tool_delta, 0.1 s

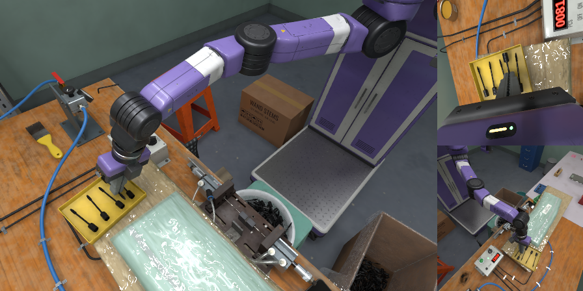R -244 589 349, -37 92 -7, 62 31 73, 3. Camera 724, 3 76 65, 100 -4 0

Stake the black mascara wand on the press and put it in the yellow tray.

R499501505500500500515
